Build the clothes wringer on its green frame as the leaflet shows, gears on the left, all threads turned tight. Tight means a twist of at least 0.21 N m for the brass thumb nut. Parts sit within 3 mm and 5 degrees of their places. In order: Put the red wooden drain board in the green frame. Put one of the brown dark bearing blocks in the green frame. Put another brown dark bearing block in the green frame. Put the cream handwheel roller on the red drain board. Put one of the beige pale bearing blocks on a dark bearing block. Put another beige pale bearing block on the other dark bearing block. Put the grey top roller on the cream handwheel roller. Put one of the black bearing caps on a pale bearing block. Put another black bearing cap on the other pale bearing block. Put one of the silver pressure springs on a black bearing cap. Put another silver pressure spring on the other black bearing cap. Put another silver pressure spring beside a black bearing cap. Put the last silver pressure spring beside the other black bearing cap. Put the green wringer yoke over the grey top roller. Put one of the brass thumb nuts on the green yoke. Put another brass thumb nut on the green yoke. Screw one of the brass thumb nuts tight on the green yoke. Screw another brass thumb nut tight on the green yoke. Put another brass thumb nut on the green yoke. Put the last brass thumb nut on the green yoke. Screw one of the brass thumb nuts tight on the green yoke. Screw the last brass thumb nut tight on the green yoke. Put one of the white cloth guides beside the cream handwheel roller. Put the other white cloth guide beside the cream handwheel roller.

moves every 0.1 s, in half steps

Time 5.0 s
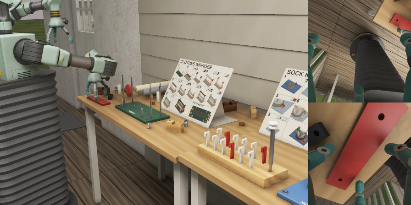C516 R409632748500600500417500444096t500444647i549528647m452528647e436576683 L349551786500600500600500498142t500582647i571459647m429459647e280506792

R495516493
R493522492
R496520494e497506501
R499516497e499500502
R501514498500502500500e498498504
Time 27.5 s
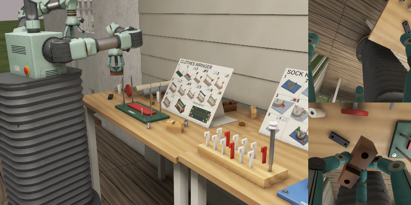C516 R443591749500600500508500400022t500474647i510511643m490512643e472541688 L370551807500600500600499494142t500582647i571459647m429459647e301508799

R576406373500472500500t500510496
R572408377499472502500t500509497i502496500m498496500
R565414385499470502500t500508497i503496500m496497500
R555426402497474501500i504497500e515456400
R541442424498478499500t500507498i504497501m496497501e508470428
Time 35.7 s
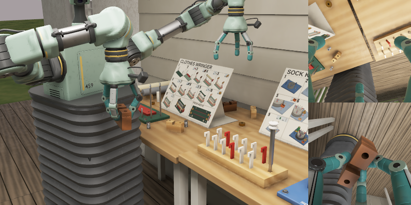C516 R473571468500600500406500467023t500474647i511512643m488512643e408525447 L578550582500600499567500426126t500571647i561464647m439464647e548513643

L562520633500390500500t500485502i480512502m520512502
L562526637502388501500t500497499i497502499m503502499
L563530640502388501500t500494498i498501498m502501498
L565532637503388499500t500497499i501499498m499499498
L568532631503390499500t500498501i492505500m508505500
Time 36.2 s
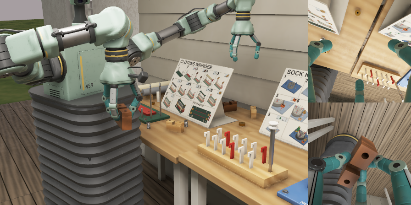C516 R474571468500600500406500467023t500474647i511512643m488512643e408525447 L592556610499600499600501497104t500561647i552470647m448470647e545522657

L570532623503394499500t500485500i475515497m525515497
L571532615503400499500t500495500i496503500m504503500
L564536607503406499500t500497499i496502499m504502499
L555540604501410498500t500490499i489506498m511506498
L537548604501412498500t500501500i500499500m500499500
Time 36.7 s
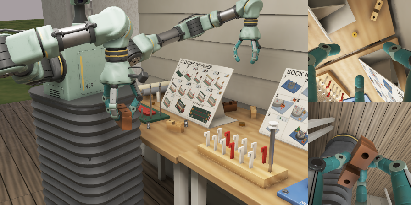C516 R474571468500600500406500467023t500474647i511512643m488512643e408525447 L607564634499600499576501565076t500551647i537478646m463478646e545528660

L519556608501410498500t500495500i499500501m501500501
L498568614503408499500t500497500i501500501m499500501
Rt500509497i499494498 L482576619501408498500t500488499i487508498m513508498
L465582621501408498500t500498500i498502500m502502500
L453584622501410498500t500495500i499501500m501501500
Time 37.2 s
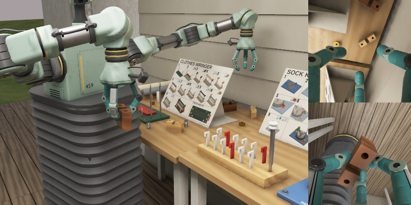C516 R474571468500600500406500467023t500474647i511511643m488511643e408525447 L608579658500600499521501598056t500541646i529483646m471483646e541540670

L446580614500416500500t500495500
L446574601500426500500t500495500i500500501m500500501
L453558579502444501500i499500500m501500500
Ri500495499m500496499 L464542558502460501500t500493498i490506497m510506497
L477520531502478501500t500498500i499500500m501500500
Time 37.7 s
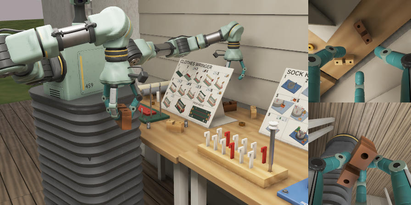C516 R474571468500600500406500467023t500474647i511511643m488511643e408525447 L599594678500600500471500596053t500536646i529483646m471483646e530554682

L488508514t500495499i494503499m506503499
L494498504500496500500t500502501i505497501m496497501
hold
Li504498501
Rt500510496i499494499
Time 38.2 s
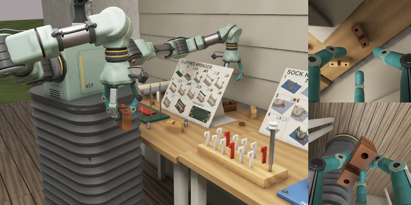C516 R474571468500600500406500467023t500474647i511511643m488511643e408525447 L597595680500600500466500594053t500535646i530483646m471483646e529555683

Le499488502
hold
Le500478504
hold
Le501482503
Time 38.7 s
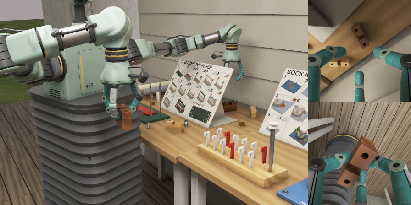C516 R474571468500600500406500467023t500474647i511511643m488512643e408525447 L597596680500600500466500594055t500536646i531482647m470482646e529553683

hold
Re504502500 Le499480502
hold
Re504504500 Le500478500
hold
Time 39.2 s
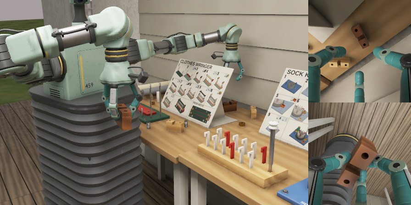C516 R474571468500600500406500467023t500474647i511511643m488512643e408526447 L597595680500600500466500594055t500536646i531482647m470482646e528550684

Re504504500 Le500480500
hold
Re504504500 Le500478500
hold
Re506502501 L497496501e501478498
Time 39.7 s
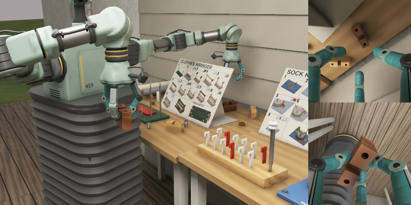C516 R474571468500600500406500467023t500474647i511511643m488512643e408526447 L597596680500600500466500594055t500536646i531482647m470482646e527546684

Re504494502 Le500478496
hold
Le502480496
Le500476496
hold
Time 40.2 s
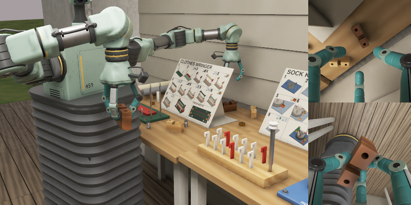C516 R474571468500600500406500467023t500474647i511511643m488512643e408525447 L598595680500600500466500594055t500536646i531482647m470482646e527541684

Le505474494
Le505474494
Le499464493
Le502468492
Le503468490
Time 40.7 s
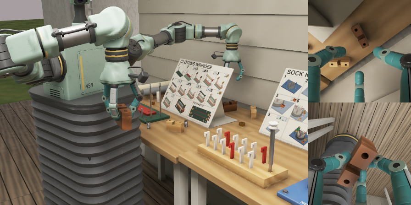C516 R474571468500600500406500467023t500474647i511511643m488512643e408526447 L598596680500600500466500594055t500536646i531482647m470482646e527534684

Le504468488
Le505466487
Le505464485
Le505462482
Le508462479
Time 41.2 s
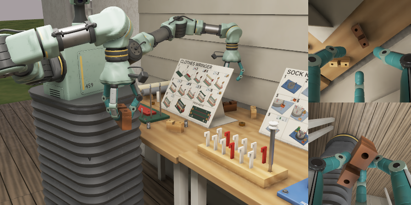C516 R474571468500600500406500467023t500474647i511511643m488512643e408526447 L598595680500600500466500594055t500536646i531482647m470482646e527527681

Le509464478
Le510464476
hold
hold
hold
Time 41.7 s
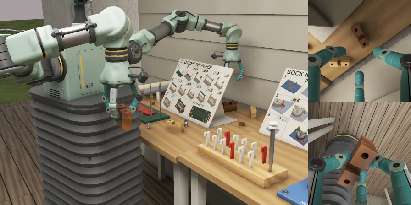C516 R474571468500600500406500467023t500474647i511511643m488512643e408526447 L598595680500600500466500594055t500536646i531482647m470482646e529520678

R497498501 L496496500
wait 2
L496514498
L496536498
L496566498
L496584500
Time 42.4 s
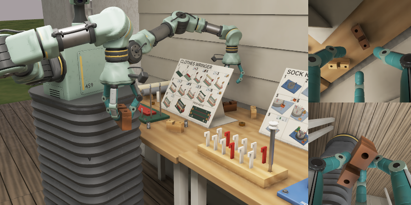C516 R474571468500600500406500467023t500474647i511511643m488512643e408526447 L598600680500600500466500594055t500536646i531482647m470482646e529523678

L496596498
L496596498501502498500
L496582498
L496562498
L496534498
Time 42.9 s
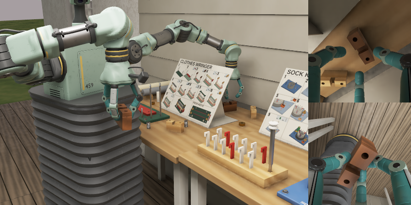C516 R474571468500600500406500467023t500474647i511511643m488512643e408526447 L598619680500600500467500594055t500536646i531482647m470482646e532533679

L497514501
hold
hold
hold
L496510500
L494522499500498500500
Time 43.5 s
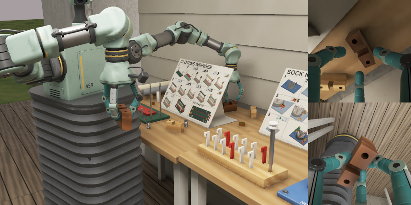C516 R474571468500600500406500467023t500474647i511511643m488512643e408526447 L598622680500600500467500594055t500536646i531482647m470482646e532535679

L494538499
L496542500
L496540500
L497530501
L496522500
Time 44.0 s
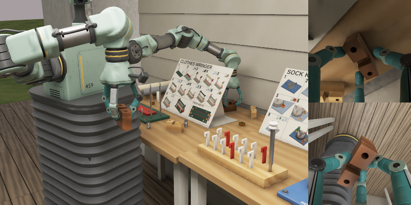C516 R474571468500600500406500467023t500474647i511511643m488512643e408526447 L597630680500600500466500594055t500536646i531482647m470482646e534540678

L496516500
hold
hold
Ri498494497
Lt500496500i496502500m503502501
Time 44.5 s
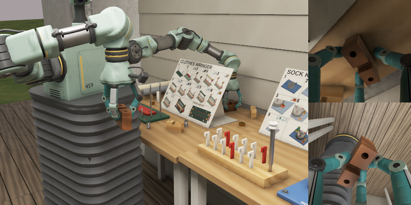C516 R474571468500600500406500467023t500474647i511511643m488512643e408526447 L597633680500600500466500594055t500536647i531482647m470482646e534542678

Lt500488500i490506500m509506500
Rt500511496i498494498m502495499 Lt500488500i490506500m510506500
Rt500512496i497493498m503495498 Lt500496499i494503498m506503498
Rt500513495i496493497 Lt500486494i481511491m518511491
Rt500512495 Lt500474486i470518479m530518480
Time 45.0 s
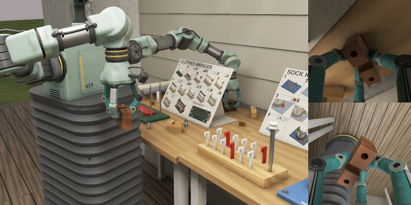C516 R474571468500600500406500467022t500474647i510511642m489512643e408526447 L597633680500600500466500594031t500526646i519488645m481488645e534542678

Rt500511496i497493498m502495499 Lt500468482i468521475m532521476
Ri498494498m501495499 Lt500469482i478519481m523519481
Rt500510496 Lt500470484i483518485m517517485
Ri499494499m500495499 Lt500472486i485516488m515516488
Rt500509497i500494499m500496499 Lt500474488i487516490m513515490
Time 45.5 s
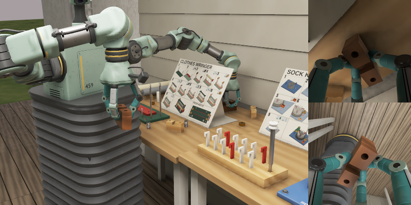C516 R474571468500600500406500467022t500474647i511512643m488512643e408526447 L597633680500600500466500594017t500525646i505489640m494489640e534542678

Ri500495499m499496499 Lt500476489i489514491m511514491
Lt500478490i491513492m509513492
Rt500509497i500495499m499496500 L497488501t500481492i495511495m505511495
L496470500t500483494i497510497m503510497
Rt500510496i499494498m500496499 L496442500t500485494i498509498m502509498
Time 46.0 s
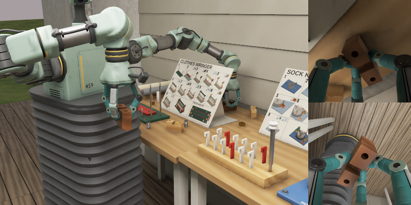C516 R474571468500600500406500467023t500474647i511512643m488512643e408526447 L597632680500600500466500594018t500525646i506489641m494489641e534541678

L496412500t500485494i499508498m501508498
Rt500509497i500495499m500496499 L496392500t500487495i501507499m499506499
Rt500510496i499494499 L496382498t500489496i503505500m497505500
Rt500511496i498493498m502495499 L496382498t500491497i505504501m495504501
L498384499i505504501m495504501
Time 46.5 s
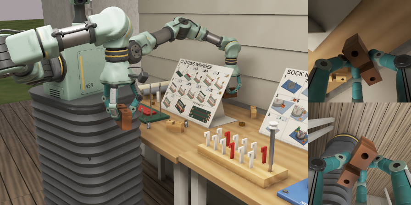C516 R474571468500600500406500467023t500474647i511512643m488512643e408526447 L597612680500600500466500594020t500526647i507489642m492489642e531528678

L497396501t500492497
Ri498494498m501495499 L496414500t500491497i501504500m499504500
Rt500510496i499494499m500496499 L496442500i499505499m501505499
Rt500509496i500495499 L496468498t500490496i498505498m502505498
Rm499496499 L497486501
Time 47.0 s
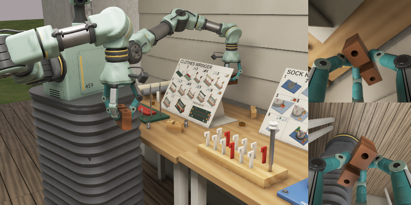C516 R474571468500600500406500467023t500474647i511512643m488512643e408526447 L597596680500600500466500594021t500526647i509489642m490489642e528519677

Rt500509497 Li499504499m501504499
Rt500511496i498494498m501495498
Rt500513495i496492496m504493497 Li498504499m502504499
Ri495492496
Le500520509
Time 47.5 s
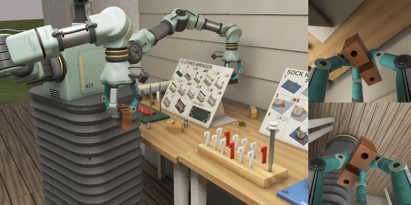C516 R474571468500600500406500467022t500474647i510511642m489511643e408526447 L597595680500600500466500594021t500526647i509488642m491488643e529519677

Rt500514495m504493498 Le496530516
Lt500491497i498504498m502504498e495544522
Le496544521
Rt500513495i497492497m503494497 Lt500492497m502503498e500546518
Rt500512495i498493498m502495498 Le499544515
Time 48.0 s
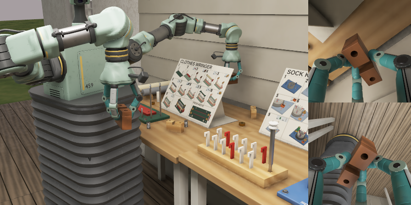C516 R474571468500600500406500467022t500474647i510511642m489511643e408526447 L597595680500600500466500594021t500526647i508488642m491488642e527526681

Rt500511496i499494499m500495499 Le500546513
Rt500510496i500494499 Li497504498m503504498e502542510
Lt500491497i496504498e503542508
Rm500496499 Lt500489497i494505497m505505498e504536505
Le504538505
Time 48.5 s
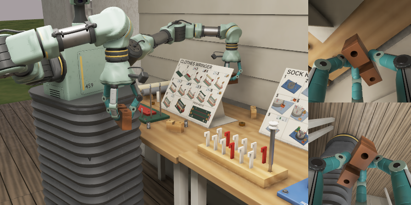C516 R474571468500600500406500467022t500474647i511511643m488512643e408526447 L597595680500600500466500594020t500525647i507488642m491488642e526534684

Lt500490497i496505498e505536503
Lt500493497i501503500m500503500
Lt500495498i504503501m497502501e504530500
Rt500511496m501495499 Lt500496499i506502502m495502502
Lt500497499i507502502m494502502e510532498
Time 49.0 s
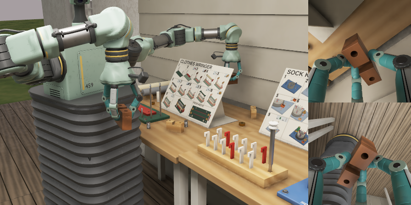C516 R474571468500600500406500467023t500474647i511511643m488512643e408526447 L597595680500600500466500594022t500525647i509487643m491487643e527540685

Lt500495498i508503502m492503502
Lt500496499i506502502m494502502e505526498
Lt500497499m496501501e508524497
Lt500495498i498503499m502503499
Re504502500 Lt500495498e507522495
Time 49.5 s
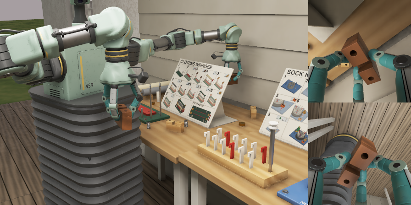C516 R474571468500600500406500467022t500474647i511511643m488512643e408526447 L597595680500600500466500594028t500526647i516487645m484487646e527545685

Lt500496499
Re504502500 Li496503498m504503498e507522495
Lt500495499i495503498m505503498
Rt500510496m500495499e504502500 Li496503498m504502498e508522493
Lt500496499i500502500m500501500
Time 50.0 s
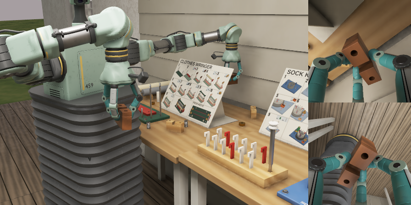C516 R474571468500600500406500467023t500474647i511511643m488512643e408526447 L597595680500600500466500594025t500526648i512488644m487488644e528548684

Re504502500 Lt500494498i504503501m496503501e508520493
Lt500495498i505502501m495502501
Re504502500 Lt500496498e508518493
Li503501501m497501501
Li500502500m500502500e507518490
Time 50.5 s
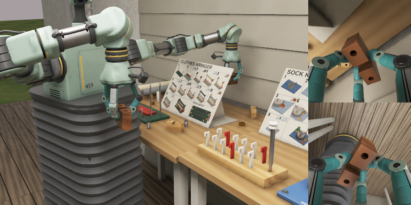C516 R474571468500600500406500467023t500474647i511511643m488512643e408526447 L597595680500600500466500594029t500526647i516487645m484487646e528552684

Re499492502 Lt500493498i495504498m504504498
Lt500491497i491506496m508506496
Li492505496m507505496
Li498506498m503505498
Lt500492497i503505500m498504500
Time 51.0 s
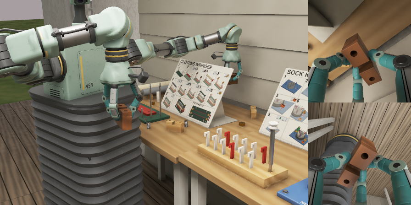C516 R474571468500600500406500467023t500474647i511511643m488512643e408525447 L597595680500600500466500594024t500526647i512488644m487488644e529554683

Lt500493498i504504501m496504501
L496494498i504504501
L496480491500512500500t500494498m496504501
L494462481500526500500i503503501m497503501
L490430461500550500500t500495498i503503500m497502500
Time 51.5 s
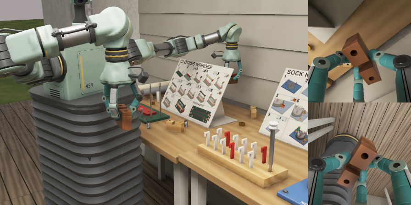C516 R474571468500600500406500467023t500474647i511511643m488512643e408525447 L597593679500600500471500596027t500526647i515488645m485488646e529553683

L486404444500570500500i503502500m497502500
L484404443500570500500i503502500
L487428455499554502500t500494498i500503500m500503500
L489454469499536502500t500491497i495506498m505506498
L492464476499528502500t500489496i493507496m507507496
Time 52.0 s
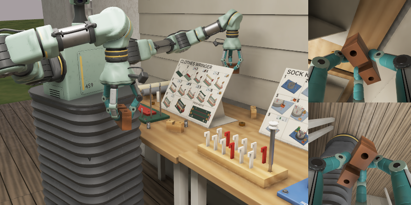C516 R474571468500600500406500467023t500474647i511511643m488512643e408525447 L595578669500600500512500599028t500526647i516488646m483488646e531547681

L491466478500528500500i495506497m506506497
L489466477500528500500t500491497i497505498m503504498
L490466475500528500500t500492497i499504499m500504499
L489466477498526499500i500504500m499504500
L489464474498528499500t500493498
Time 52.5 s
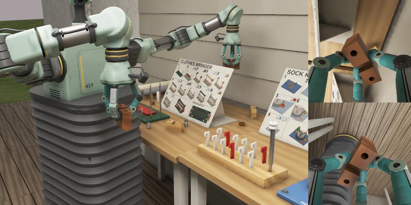C516 R474571468500600500406500467023t500474647i511511643m488512643e408525447 L594572664499600500531500595026t500526647i515488645m485488645e532542680

L486460466498536499500i499504499m501504499
L480454456500544500500i499504499m500503499e502464492
L477450448500552500500t500494498i501503499e500454491
L473448443498556499500t500495498i502502500m498502500e497444492
L460446424497570501500e494436490
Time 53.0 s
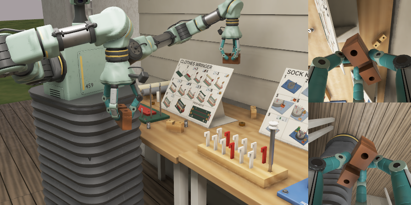C516 R474571468500600500406500467023t500474647i511511643m488512643e408525447 L591563655499600500559501581027t500526647i515488645m485488645e532534679

L445442398497588501500t500494498i500503500m499503500e488428489
L426450372497600501500t500492498i498505499m502504499e487424486
L413464359496604500500t500491497i496506498m504505498e496442482
L402482358496602500500i497505498
L395496363494600499500t500493498i499504499m501503500
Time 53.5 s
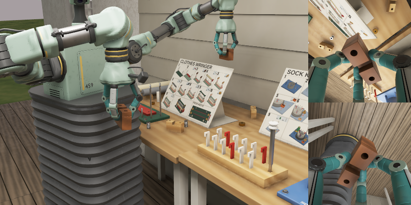C516 R474571468500600500406500467023t500474647i511511643m488512643e408525447 L577554630499600499597502526026t500526647i514488645m485488645e530521676

L394504374496596500500t500494498i501503499m499502500
L397506385496594500500t500495498i501502500m498502500
L411504405496582500500i502502500m498502500
L431502429496566500500m498502500
L455500457496542500500i501503500m499503500
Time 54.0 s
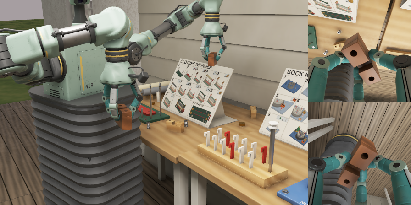C516 R474571468500600500406500467023t500474647i511511643m488512643e408525447 L559556609498600499594501467028t500526647i515488645m484487645e533516671

L477498479496522500500t500493498i498504499m502504499
L492498494t500492497i497505498m503505498
hold
Lt500493498i498504499m502504499
Li499504499m501504499
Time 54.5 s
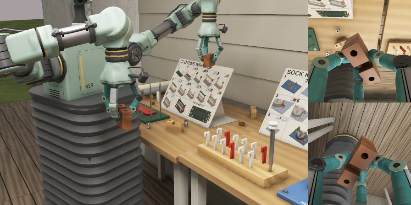C516 R474571468500600500406500467023t500474647i511511643m488512643e408525447 L555556605498600497589501454027t500526647i515488645m485488645e533516670

hold
Lt500494498i500503500m500503500
Li501503500m499503500 B497500505
Lt500495498m499502500 B490499516
Lt500496499i502502500m498502500 B481497532
B471495547
